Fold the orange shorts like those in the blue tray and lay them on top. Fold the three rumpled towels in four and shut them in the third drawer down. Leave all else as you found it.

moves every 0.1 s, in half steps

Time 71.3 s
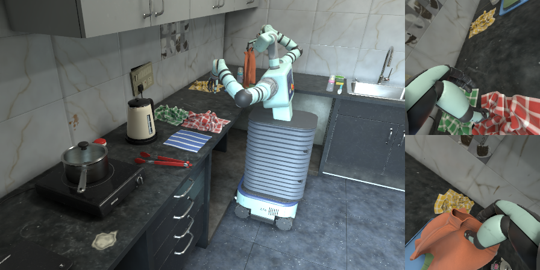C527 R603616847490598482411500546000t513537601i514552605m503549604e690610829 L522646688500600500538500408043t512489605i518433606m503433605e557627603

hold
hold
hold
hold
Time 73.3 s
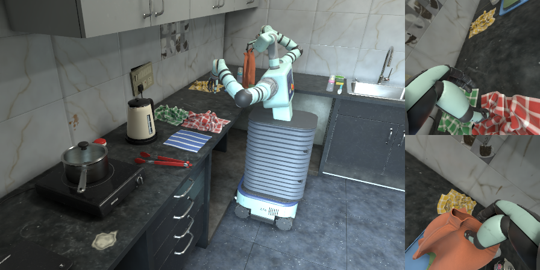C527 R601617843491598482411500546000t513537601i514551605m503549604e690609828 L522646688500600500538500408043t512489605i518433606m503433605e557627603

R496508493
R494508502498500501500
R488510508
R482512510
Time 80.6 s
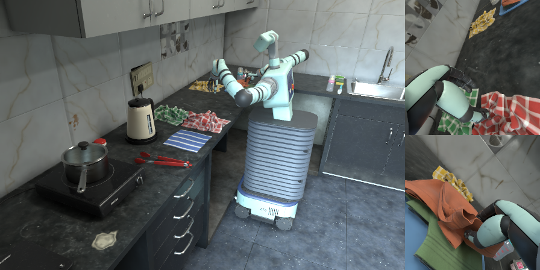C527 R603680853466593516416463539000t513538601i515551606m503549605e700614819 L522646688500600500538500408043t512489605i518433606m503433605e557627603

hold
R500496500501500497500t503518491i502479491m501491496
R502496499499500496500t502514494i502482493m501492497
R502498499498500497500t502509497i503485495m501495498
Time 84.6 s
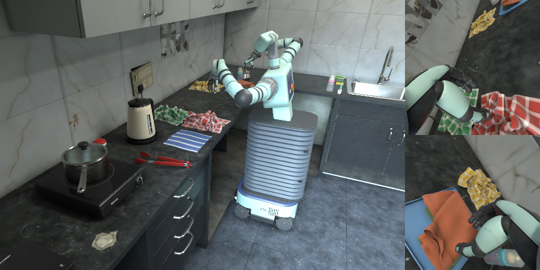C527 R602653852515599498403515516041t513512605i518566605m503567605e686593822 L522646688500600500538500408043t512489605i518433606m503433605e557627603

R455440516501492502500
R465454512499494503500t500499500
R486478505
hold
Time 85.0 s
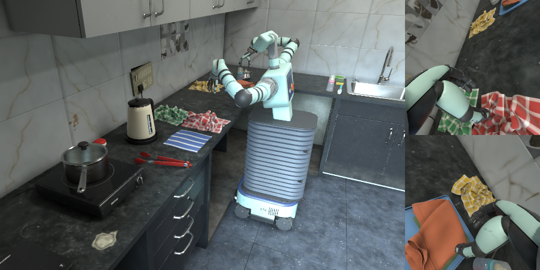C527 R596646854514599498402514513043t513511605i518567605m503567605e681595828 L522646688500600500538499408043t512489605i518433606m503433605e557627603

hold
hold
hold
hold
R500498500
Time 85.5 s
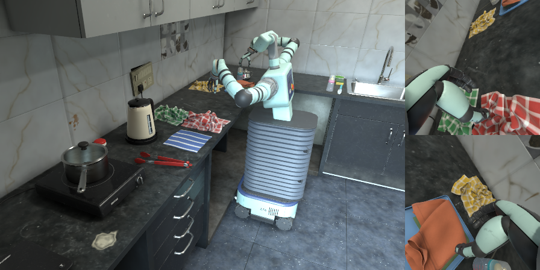C527 R596646854514599498402514513043t513511605i518567605m503567605e681595828 L522646688501600500538500408043t512489605i518433606m503433605e557627603

hold
R503498501
hold
hold
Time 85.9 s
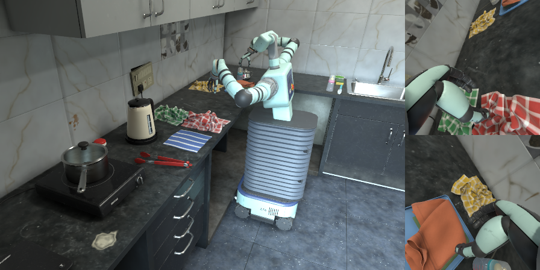C527 R596646854514599498402514513043t513511605i518567605m503567605e681595828 L522646688500600500538500408043t512489605i518433606m503433605e557627603

R492496488502502503500 L504498527500494500500
R482494481502506506500 L503500551500490500500e512384521
R482494481501508504500 L503498551501488502500e541332540
R485494481501506504500 L502498549502490503500e542344558
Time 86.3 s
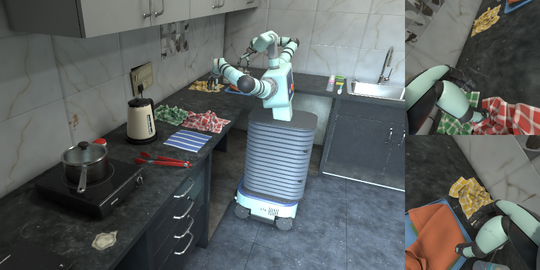C527 R593646851511599499402512516043t513511605i518567605m503567605e681594828 L522646696500600499544499410043t512489605i518433606m503432605e561604608

R485494481502506506500 L504502555501492502500
R481494479500506507500 L503502558503490501500
R479494476500508507500 L502502559503488501500e496440573
R479494476502508506500 L502500559503488501500e488458568
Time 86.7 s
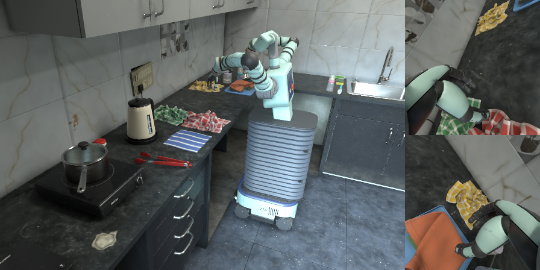C527 R588645847507600499403507522043t513511605i518567605m503567605e680593828 L522647709500600499551499414043t512489605i518433606m503432605e564583625

R480492477502508506500 L504500560503490501500e482470563
R482490476500508507500 L505500562503490501500e481474564
R482492476501506509500 L505502562503488501500e478482563
R480494477503506508500 L504502560503488501500e463504549
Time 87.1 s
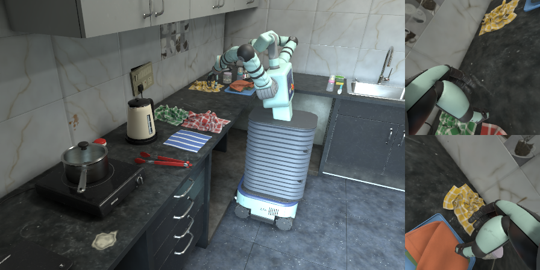C527 R583644842502600500404502527043t513511605i518567605m503567605e678592828 L523648723500600499558499419043t512489605i518433606m503432605e560577639

R483494482501506504500 L503500547503492501500e461518529
R492496488 L499498520e478514510
Le491506501
L503496498
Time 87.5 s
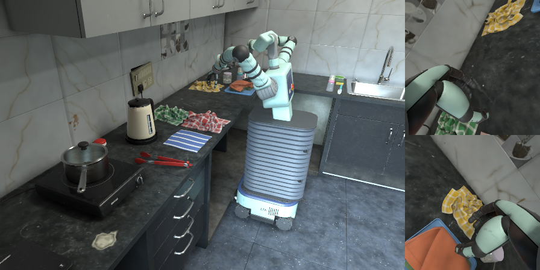C527 R580644840500600500405500530043t513511605i518567605m503567605e677592829 L523648729500600499561500421043t512489605i518433606m503432605e555579643

hold
hold
hold
L499498496
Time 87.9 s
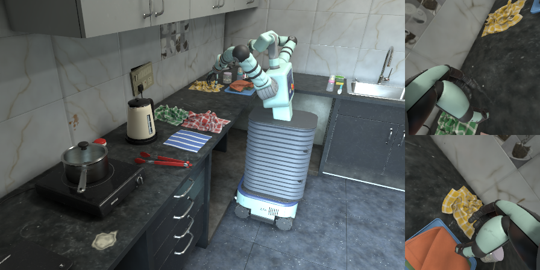C527 R581644840500600500405500530043t513511605i518567605m503567605e677592829 L523648729500600500561500421043t512489605i518433606m503432605e555579643

hold
hold
hold
R502496499
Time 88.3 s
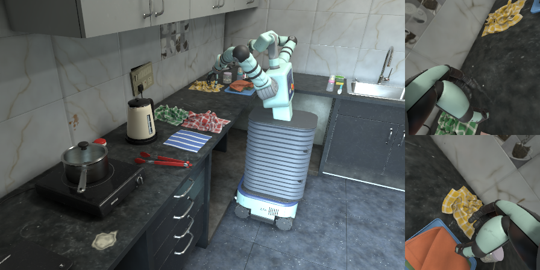C527 R581644840500600500405500530043t513511605i518567605m503567605e677592829 L523648729500600500561500421043t512489605i518433606m503432605e555579643

B500499500
B500490500
L502498499 B499475500
B498462500
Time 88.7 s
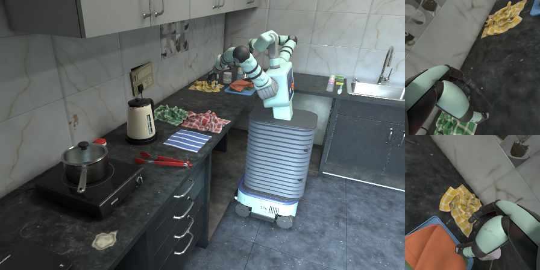C527 R583643845500600501405500530043t513511605i518567605m503567605e679592834 L525649734500600501561500421043t512489605i518433606m503432605e557579647

B497455500
B498455500
B498464500
B499480500
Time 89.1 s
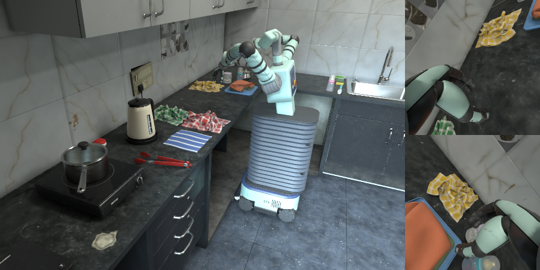C527 R593644864500600499405500530043t513511605i518567605m503567605e687592850 L535648753499600499561499421043t512489605i518433606m503432605e565579664

hold
hold
hold
hold
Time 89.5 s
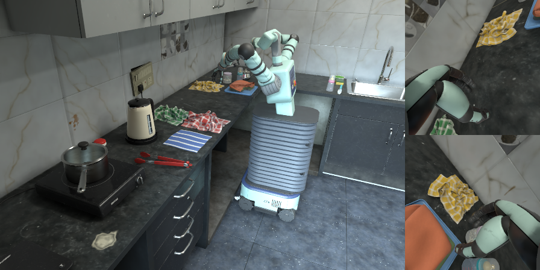C527 R591643861500600501405500530043t513511605i518567605m503567605e687592852 L533649750500600500561500421043t512489605i518433606m503432605e566580665

hold
hold
hold
hold
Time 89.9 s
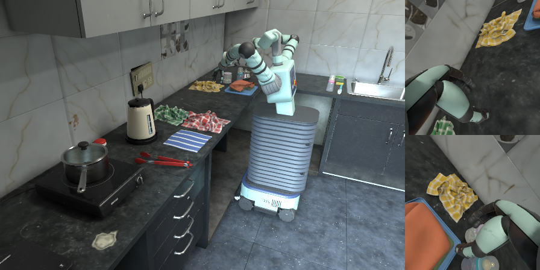C527 R592644863500600500405500530043t513511605i518567605m503567605e688592852 L534648752500600500561500421043t512489605i518433606m503432605e566579665

hold
L497492495503498501500
L487482487506492501500
L471470471511482502500
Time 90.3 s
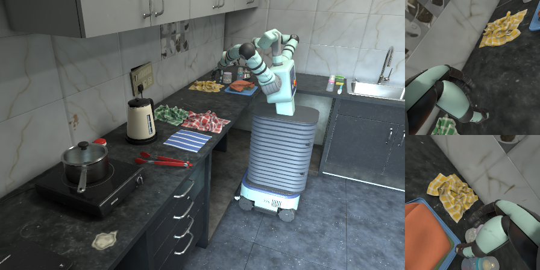C527 R592644863500600500405500530043t513511605i518567605m503567605e687592852 L531646750499600503565503424043t512489605i518433606m503432605e566580663

L455458455519474499500e516510456
L444448442526466499500e520518440
L435442428532460498500e521530428
L431444416540456492500e521546421
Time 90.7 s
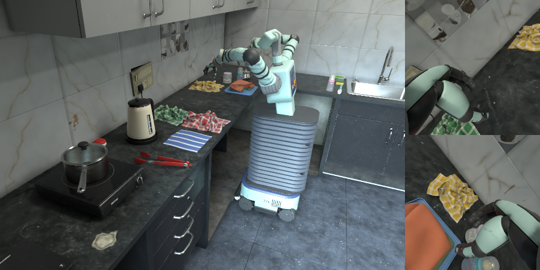C527 R592643863500600500405500530043t513511605i518567605m503567605e687592852 L518635737498597525583515446043t512489605i518433606m503432605e570585649

L433452408549454486500e518564416
L435468411555456482500e508584420
L440488422560460474500e494602431
L445514448561466466500e477620448
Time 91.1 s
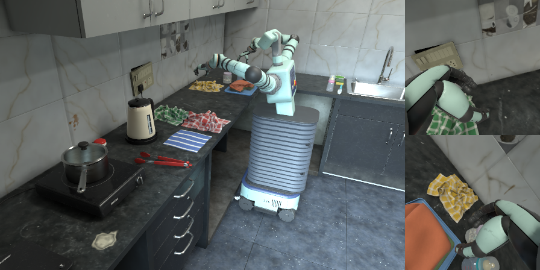C527 R592643862500600500405500530043t513511605i518567605m503567605e687592852 L503629720501577564598514483043t512489605i518433606m503432605e572604631

L454536485564476459500e460628474
L468552534562488453500e441634502
L481560583553500450500e423632536
L494564627534512458500e407620573
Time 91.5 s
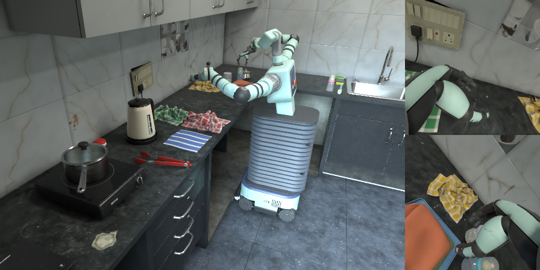C527 R591643862500600500405500530043t513511605i518567605m503567605e687592852 L497641733519540590598482488043t512489605i518433606m503432605e559633631

L501564651506522474500e398600610
L512558668483532492500e402570637
L534552678468538510500e412538659
L556544682459542521500e426510673
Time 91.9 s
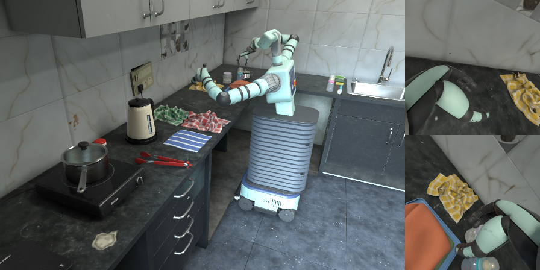C527 R591643863500600500405500530043t513511605i518567605m503567605e687592851 L503655771542552574591474466043t512489605i518433606m503432605e538649661

L573530675453542530500e445482680
L584520660451542538500e466462678
L589512638451538545500e490450666
L586504613453534549500
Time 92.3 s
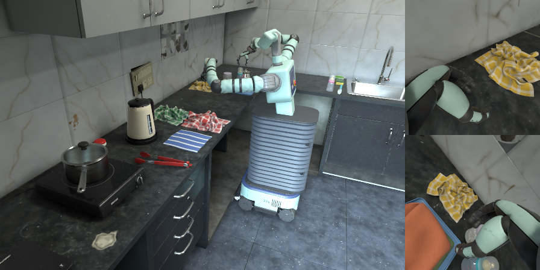C527 R591644863500600500405500530043t513511605i518567605m503567605e688592851 L521661803540585535583483447043t513489605i518433606m503432605e530642699

L578496590459530550500
L564492570465524548500
L550488553470518545500
L540488538477514537500
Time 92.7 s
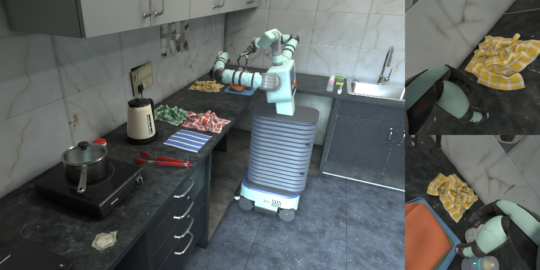C527 R592644863500600500405500530043t513511605i518567605m503567605e688591851 L534661818511599506576495435043t513489605i518433606m503432605e537630724

L530490523485510527500
L518490512492506517500
L507492503497502507500
L502496499
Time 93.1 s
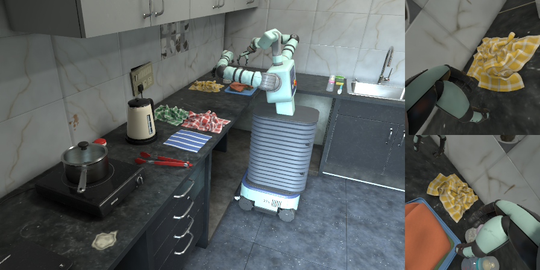C527 R592644863500600500405500530043t513511605i518567605m503567605e687592851 L537660820500600500574500433043t512489605i518433606m503432605e540626731

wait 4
L502496496
hold
L501496494
hold
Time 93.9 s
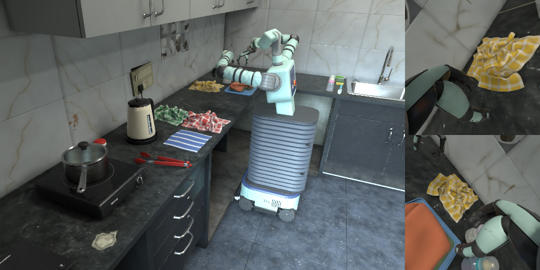C527 R592644863500600500405500530043t513511605i518567605m503567605e688592851 L537660820500600500574500433043t512489605i518433606m503432605e540626731

hold
R483498504500502500500 L504500507
R465498512t500501500m500499500 L508502516t500499500i500501500m500501500
R460502515500504500500 L508506519
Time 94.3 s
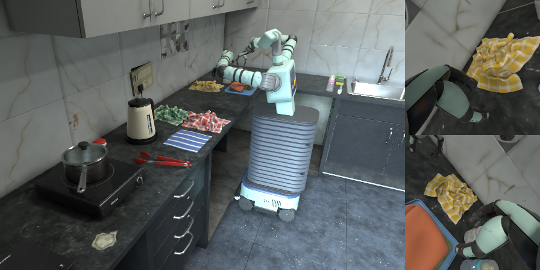C527 R588644864500600500405500531043t513511605i518567605m503567605e684594855 L537660822500600500574500433043t513489605i518433606m503433605e542627733

R461506514 L508508519
R463506513501504502500t500501500i500499500 L507506517
R465506512t500501500m500499500 L507506514t500499500i500501500
R466510511501502502500t500504499i500498500m500498499 L506508513m500501500
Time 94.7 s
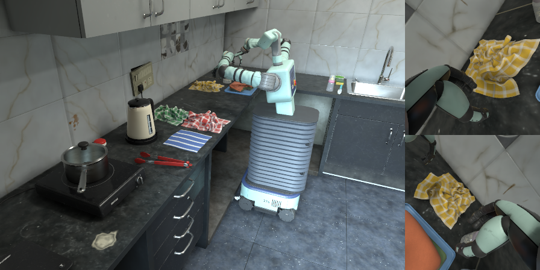C527 R579646868500600500406500533041t513512605i518567605m503566605e675603865 L539663827501600500574499433042t513488605i518434606m503433605e544628737

R468512510501504502500t500501500m500499500 L507510514
R468514510t500503500i500498500m500499500 L507510514501500502500t500495499i500503499m500502499
R468514510500502500500t500499500i500500501m500501500 L506512513t500499500i500501500m500501500
R470516509500504500500t500500501i500499500m500499500 L505512511
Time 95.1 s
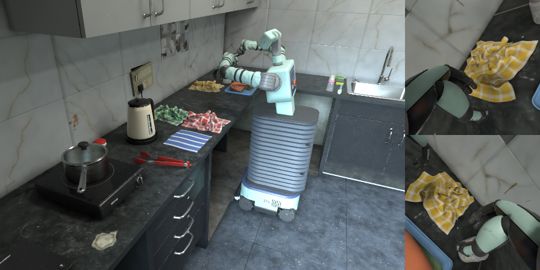C527 R571650871500600499406500535037t513515604i518565605m503565605e666616872 L540666830500600500574500433037t513485604i518436605m503435605e547629740

R472516509t500499500i500500501m501500500 L505512511t500501500
R474516508503504501500t500501500i500499500m500499500 L507512510i500501500m500501500
R476518507t500501500 L506514508
R476524507 L506514508t500495500i500504500m500502500
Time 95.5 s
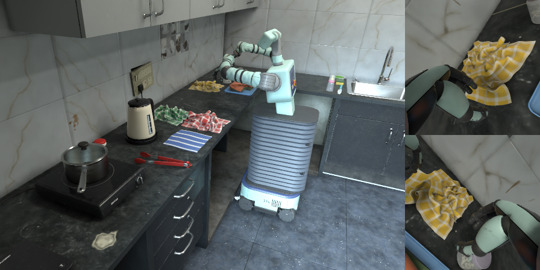C527 R565654874500600500407500538037t513514605i518564606m503565605e659624874 L541670833500600500574500433038t513486604i518436605m503435605e549631743

R476530507 L506514508t500500501i500501500m500501500
R476536507 L506514508500502500500t500496500i500503500m500502500
R477542508 L503514505t500501500i500499500m500501500
R477548508 L503516505
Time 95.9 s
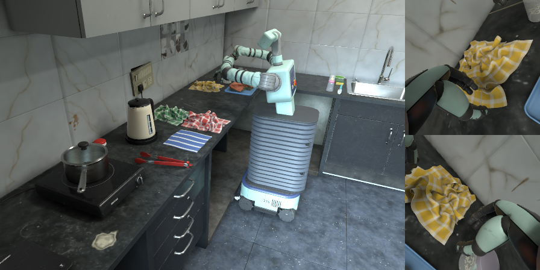C527 R559663876501600500407501538037t513515605i518564606m503564605e654631875 L541674836500600500573500432033t513483605i518438605m503437605e551633745

R477550506 L505516504t500501500i500499500
R482550505 L504516502
R485548503 L504516502t500499500
R489544502 L504518502
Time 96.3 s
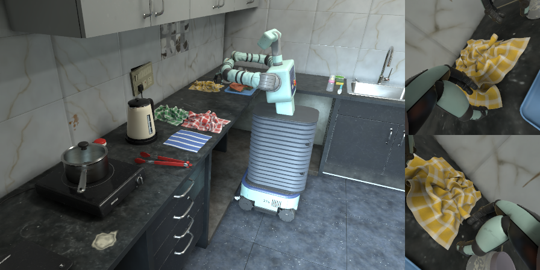C527 R554675878501600500407500538037t513515605i518564606m503564605e650638875 L542678837500600500573500432034t513484605i518437605m503437605e552636746

R493540500 L503518501
R499536498 L503520501
R502530499 L503522501
R501526497 L503522501
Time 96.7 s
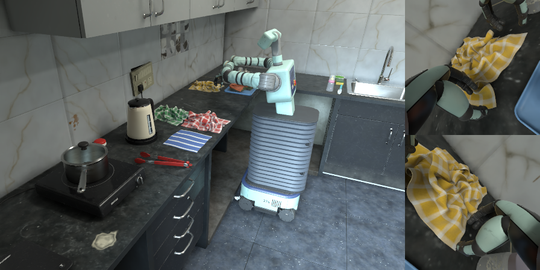C527 R553684879500600500407500538037t513515605i518564606m503564605e649643875 L542684838500600500573500432034t513484605i518437605m503437605e554639747

R501524497 L503524501
R501522497 L502526499
R502518496 L501524497
R502510496 L502512496
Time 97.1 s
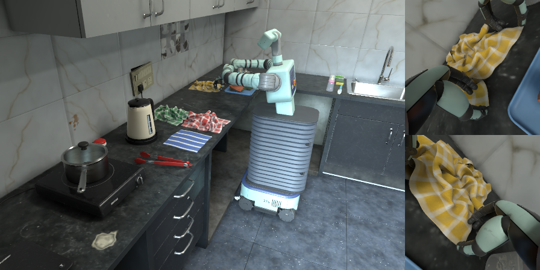C527 R553690879500600500407500538037t513515605i518564606m503564605e649646875 L542690839500600500573500432034t513484605i518437605m503437605e555642747

hold
hold
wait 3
R501494497
R502492496
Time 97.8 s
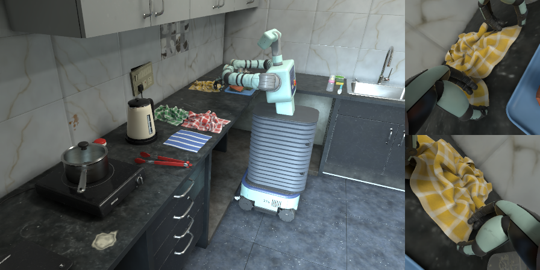C527 R553690879500600500407500538037t513515605i518564606m503564605e649646875 L542690839500600500573500432034t513484605i518437605m503437605e555642747

hold
hold
hold
R501502497 L502500499
R501508497 L501506502
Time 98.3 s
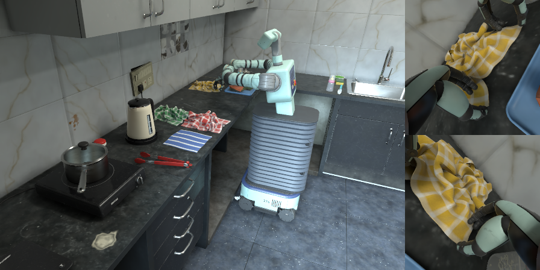C527 R553691878500600500407500538037t513515605i518564606m503564605e649646875 L542691839500600500573500432034t513484605i518437605m503437605e555643748

R499512496 L502510503
R499514496 L501508502
L500506500
R501498497 L502504499
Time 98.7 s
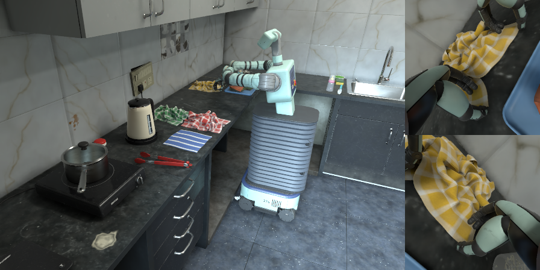C527 R553693878500600500407500538036t513515605i518564605m503564605e649648874 L542693840500600500573500432034t513484605i518437605m503437605e557644749

R501500497 L503502498
L503504498
Li500501500
R502502499
Rm501500501
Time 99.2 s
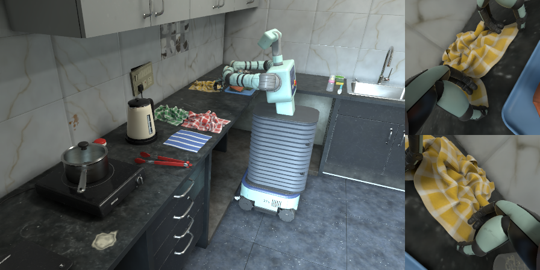C527 R553693878500600501407499538036t513515605i518564605m503564605e649648874 L542693840499600500574501432033t513484605i517437605m503438605e557644749

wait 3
Rt500503500i500498500m500499500 L501502497t500497500i500502500m500501500
R499502498t500508499i500495500m500498500 Lt501490498i500506499m500503499
Rt500503500i500498500m500499500 Lt501484496i500510498m500505499
Rt500499500m500499500 L501504497i500510498m500505499
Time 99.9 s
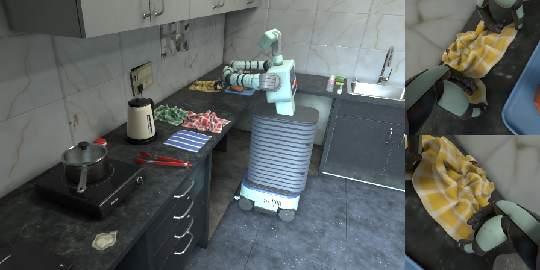C527 R553693878500600501407499538030t513519604i518562605m504562605e649648874 L542693840500600500573500432021t513475603i517442604m503440604e557644749

R502500499t500501500i500498500 Lt501488497i500509498m500505499
Rt500507499i500494499m500498500 Lt500494499
Rt501513497i500491498m500496499 Lt500500501i500501501m500501501
Rt501512497i500491498m500496499 L501502497t499504502m500500501
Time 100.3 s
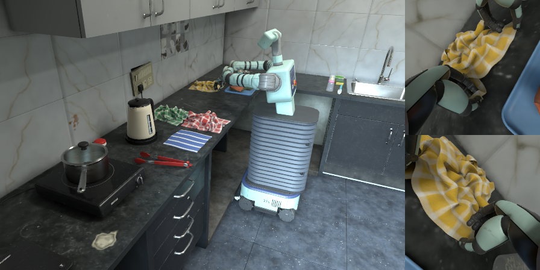C527 R553693878500600500407500538022t513524604i518557605m504560605e649648874 L542694840500600500573500432005t514466601i517450603m503446603e557644749

R501500497t500506499i500496500 Lt499505502i500498501
R501500497t500499501i500500501 Lt499505502
Rt499496501m500500501 Li500497501m500500501
R502502499 L501504497t500504501
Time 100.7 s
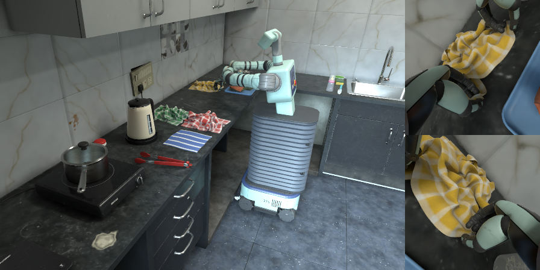C527 R553693878500600500407500538014t513528603i518553604m504558604e648648874 L542694840500600500573500432009t513470603i517450603m503446604e557644749

Rt500497501 Li500496501m500499501
Rt500498501i500502501 Lt500504501
Rt500498501 Lt500504501i500496501
R499502498t500497501i500503501 Lt500505501i500496501m500498501
Rt500499500i500501500m500501500 Li500497502
R497502499t500498500i500503501m499498501 L499504498
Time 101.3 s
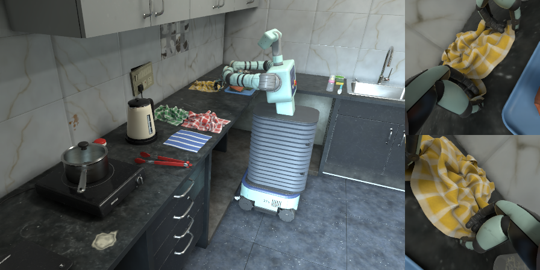C527 R553693878500600501407500538018t513524604i518553605m504557604e648648874 L542694840500600500573500432012t513472603i517448604m503446604e558644749

Rt500500501i500501501m500497501
Rt501507498i500498499m500499500 L497506499t500494499i501500500m500501500
Rt501516496i500492498m500498499 Lt501485495i500505498m500503499
R498502501t502519493i500489496m500496498 L499504498t502479493i500508497m500505499
